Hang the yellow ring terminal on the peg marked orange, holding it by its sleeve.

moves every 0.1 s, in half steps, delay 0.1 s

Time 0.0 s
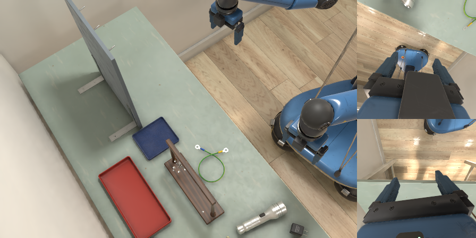C564 R511792468499600500571500430093e586759476 L559792360500600500429500570094e633747387

hold
B503504502
B509515507
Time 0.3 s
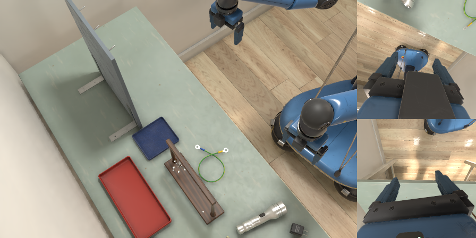C564 R511792467499600499571500430093e586759475 L559791360500600500429500570094e633747386

B516529512
B522539516
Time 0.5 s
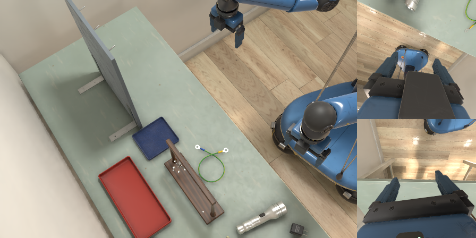C564 R512793460500600499573499431093e588759468 L562791353500600499428501569094e636747379

B525544519
B524543518
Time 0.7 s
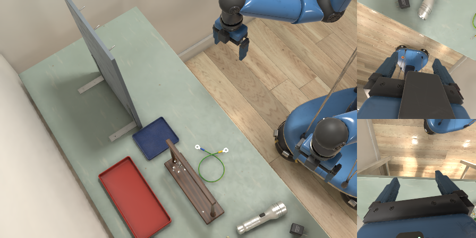C564 R515792443499600499575500433093e590759455 L568792338500600500426500567094e641747368

B519536515
B512522510
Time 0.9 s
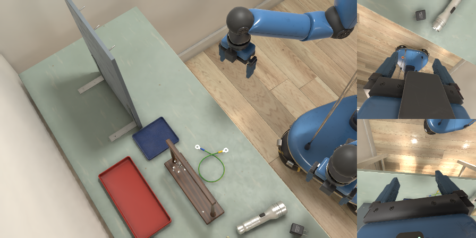C564 R518792431499600500576501435093e592759449 L573792327500600501424499565094e644747362

B505508504
hold
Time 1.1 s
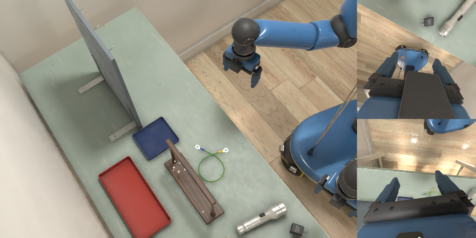C564 R520791425499600501577501436093e594759442 L577792322500600501423499564094e648747356

hold
hold
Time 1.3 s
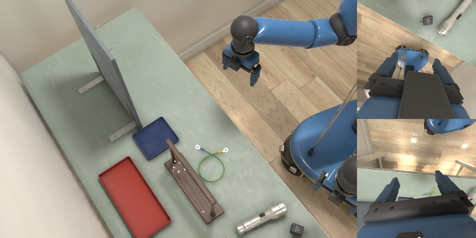C564 R519792428499600499577500436093e594759442 L575791325500600500424500565094e648747356

hold
L505502490
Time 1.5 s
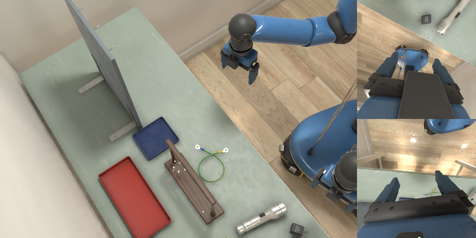C564 R519792428500600499577500436093e594759442 L575791325500600500424500565094e647747356

hold
hold
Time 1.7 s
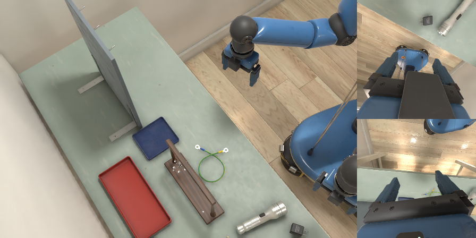C564 R519792426499600500577500436093e594759442 L576792323500600500423500564094e647747356

hold
hold
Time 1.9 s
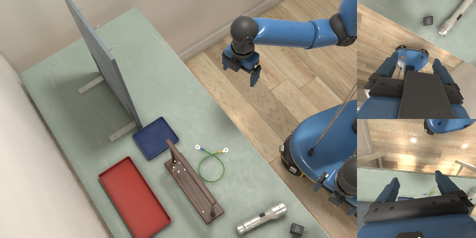C564 R519792427499600500577500436093e594759441 L576792324500600500424500564094e648747356

R495506489500502500485
R493512471500506502470
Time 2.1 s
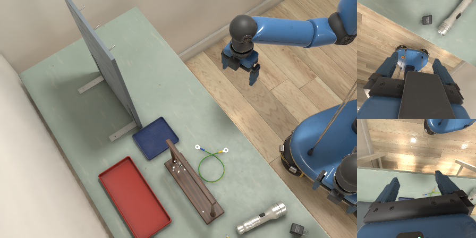C564 R519792427499600499576500435093e594759442 L575792324500600500424500564094e648747356

R484520450498512502500
R474532433496516502460
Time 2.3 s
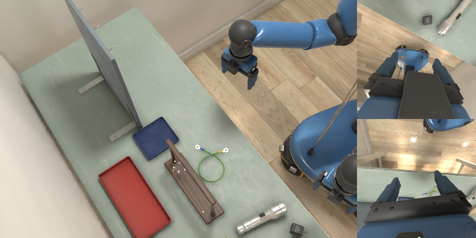C564 R518794423499600499574500433082e593759441 L576792324500600500424500564094e647747356

R467538425496518504473
R467542421496520504472
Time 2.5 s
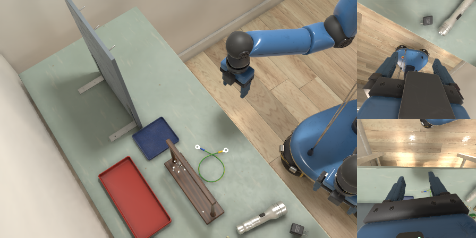C564 R514799413498600498568500427048e589758438 L576792324500600500424500564094e648747356

R467542419494520503500
R467542419493522505483
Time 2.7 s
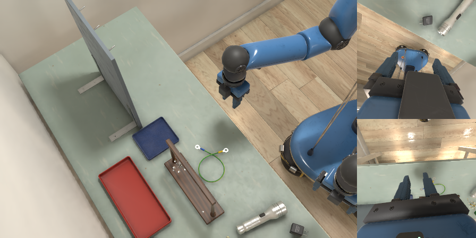C564 R511803406497600497564499423033e587757437 L575792324500600500424500564094e648747356

R467542419493522505500
R469544419493522505500
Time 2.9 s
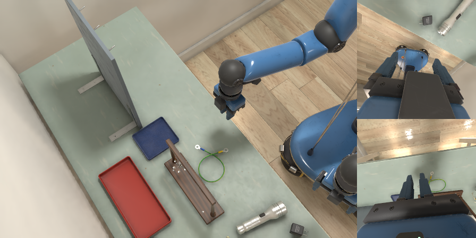C564 R506809395495600495556498417017e582755432 L576792324500600500424500564094e648747356

R471546427493524505500
R474546437494524503500
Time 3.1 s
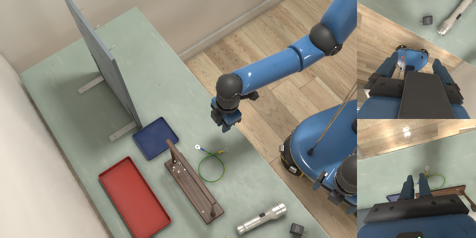C564 R504813388493600493550498413017e580754430 L576792324500600500424500564094e648747356

R478542450496522504500
R483540462495520506500
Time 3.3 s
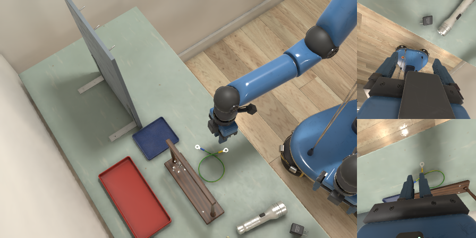C564 R501818382491599492542497409017e576752426 L576792324500600500424500564094e648747356

R492532477496516504500
R497522492498512502500
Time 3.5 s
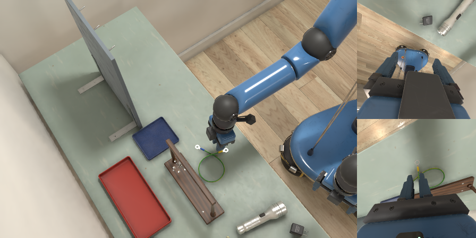C564 R500823378489599492535496406017e573751424 L575792324500600500424500564094e648747356

R498510498498508502500
R500504500
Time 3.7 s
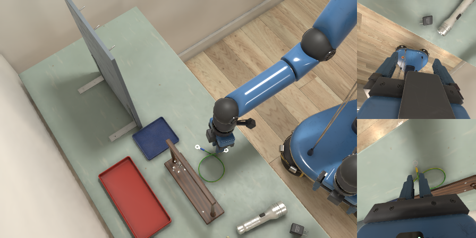C564 R499825377489599492531496405017e573750423 L576792324500600500424500564094e648747356

hold
hold
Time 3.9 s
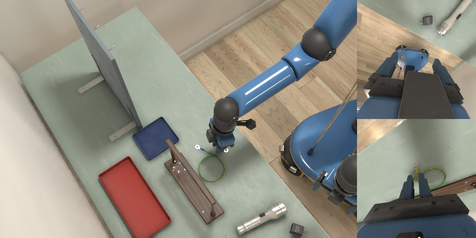C564 R499825377488599491531495405017e573750423 L576792324500600500424500564094e648747356

hold
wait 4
R500506498
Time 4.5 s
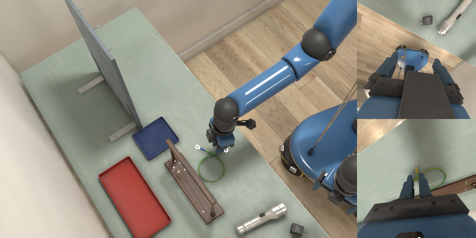C564 R499825377488599491531495405017e573750423 L576792324500600500424500564094e648747356

R500516496502498500500
R501528494
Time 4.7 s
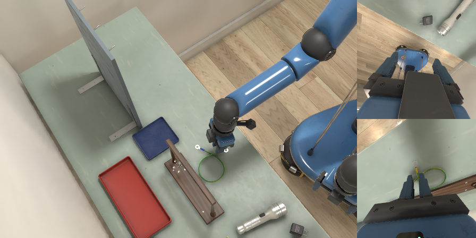C564 R499826377488599491531495405017e572750422 L576792324500600500424500564094e648747356

R502534496
R502528498
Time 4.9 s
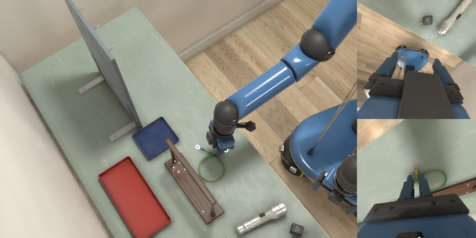C564 R499830377488599492532496405017e571749421 L576792324500600500424500564094e648747356

R500518498
R500508500
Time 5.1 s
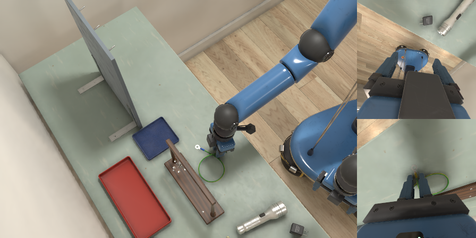C564 R499832376488599492531496405017e571749421 L576792324500600500424500564094e648747356

hold
hold
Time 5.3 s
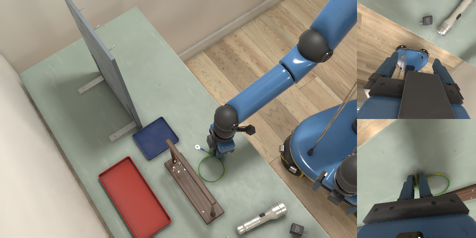C564 R499833376488599492531496405017e570748421 L576792324500600500424500564094e648747356

R502500500500500500482
hold
hold
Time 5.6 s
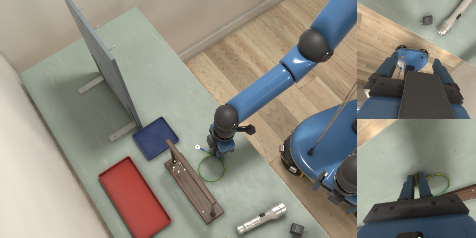C564 R499833376488599492531496405017e570748421 L576792324500600500424500564094e648747356

hold
hold
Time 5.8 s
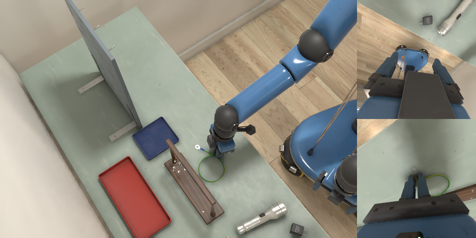C564 R499833376488599492531496405006e570748421 L576792324500600500424500564094e648747356

hold
R500498500
R500490500
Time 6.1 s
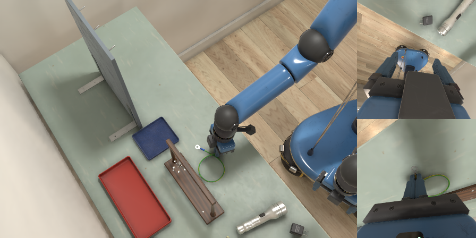C564 R499833376488599492531496405004e570748421 L576792324500600500424500564094e648747356

R502478502
R506460505
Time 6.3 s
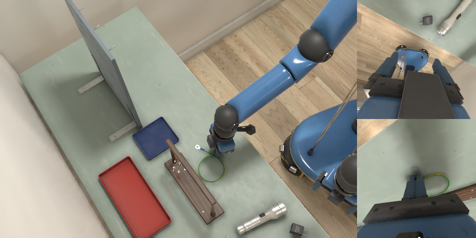C564 R499833376488599492532496405004e571749421 L576792324500600500424500564094e648747356

R508444505
R509438507
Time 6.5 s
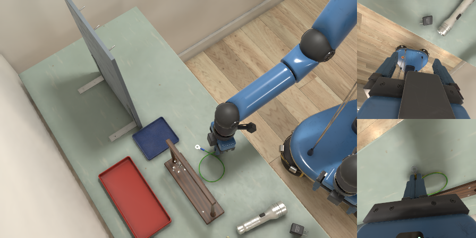C564 R500828377488599492532496405004e573750422 L575792324500600500424500564094e648747356

R509440507
R508456505
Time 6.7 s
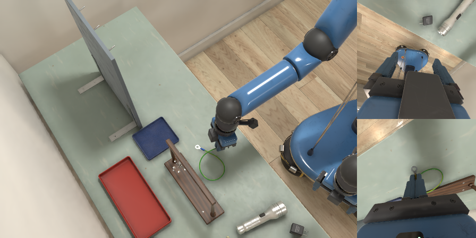C564 R501821377488599492532496405004e575751424 L576792324500600500424500564094e648747356

R502472502
R502488500
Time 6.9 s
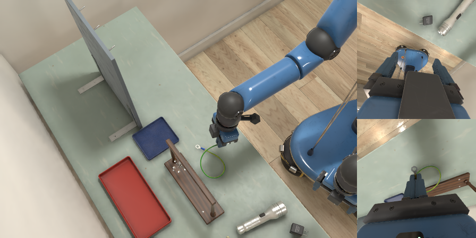C564 R502816378488599492532496405004e576752425 L576792324500600500424500564094e648747356

hold
R500500500
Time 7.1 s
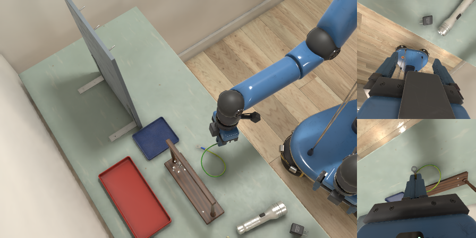C564 R502815378488599492532496405004e577752425 L576792324500600500424500564094e648747356

hold
R500498500
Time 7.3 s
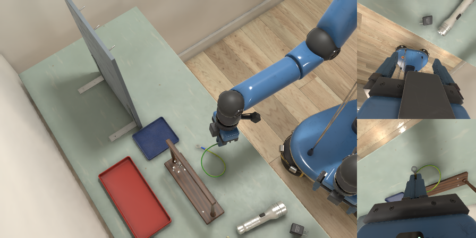C564 R502815378488599492532496405004e577752425 L576792324500600500424500564094e648747356

R500490500496506498500
R498478502491514493500
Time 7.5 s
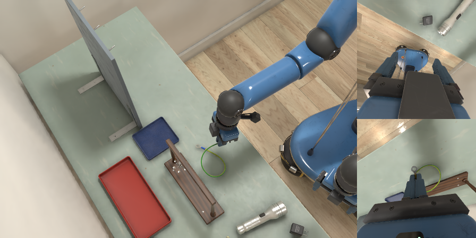C564 R502814378489599491530495405004e576752425 L576792324500600500424500564094e648747356

R495462506485526489500
R491448507479538484500
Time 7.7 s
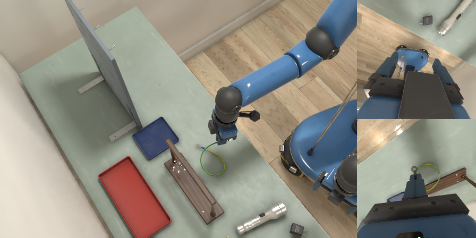C564 R501810378492599487520488403004e576752426 L576792324500600500424500564094e648747356

R485440511474544482500
R478438516472546481500
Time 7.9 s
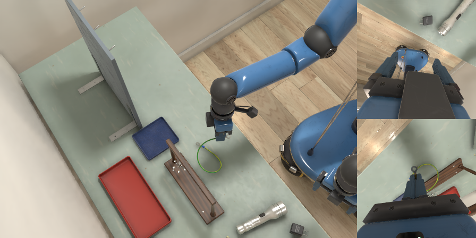C564 R500805379495598480507481402004e575752427 L576792324500600500424500564094e648747356

R474436522472546481500
R472438524474546482500
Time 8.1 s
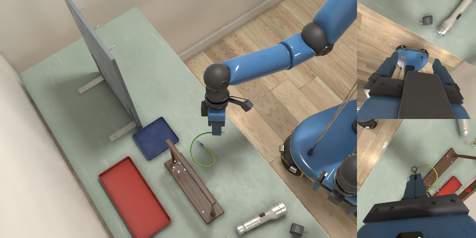C564 R498798381497595470488470405004e573752429 L576792324500600500424500564094e648747356

R467440527474546480500
R465440529474546480500
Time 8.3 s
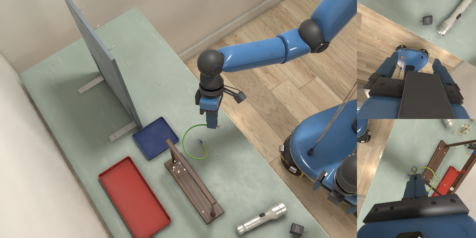C564 R494791384498592461469462413004e571751431 L576792324500600500424500564094e648747356

R461440533472546481500
R459440534472546481500
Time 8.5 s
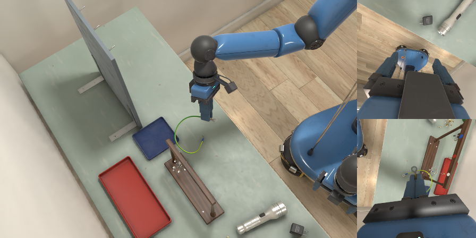C564 R490784387497588452451457424004e568750434 L576792324500600500424500564094e648747356

R459442536472546481500
R456444538474546482500
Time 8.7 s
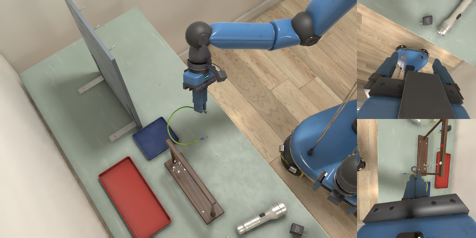C564 R484776392493581441432453443004e565749438 L576792324500600500424500564094e648747356

R452446540474546480500
R452446540472546479500
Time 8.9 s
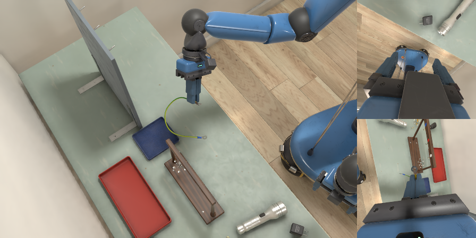C564 R480772396490577437423454457004e564748439 L576792324500600500424500564094e648747356

R450448540472546481500
R448452541472546481500
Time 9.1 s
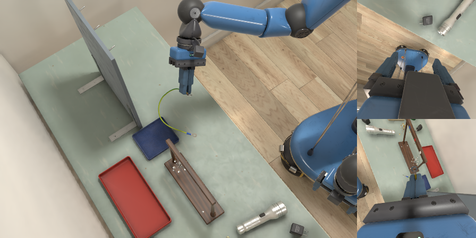C564 R475766400484570431413457476004e561747442 L576792324500600500424500564094e648747356

R450456544472546479500
R450456544472546479500
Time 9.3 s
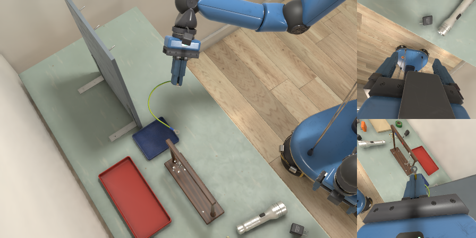C564 R469761405477564427407463497004e560746445 L576792324500600500424500564094e648747356

R448458543472546479500
R448462543474546480500
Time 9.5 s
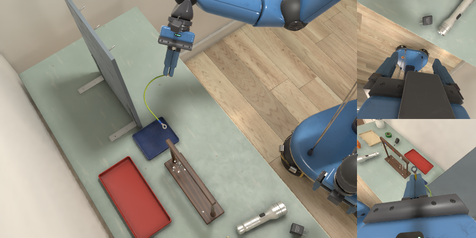C564 R463756410469558425406471517004e558745448 L576792324500600500424500564094e648747356

R450464540472546481500
R450468538472546481500
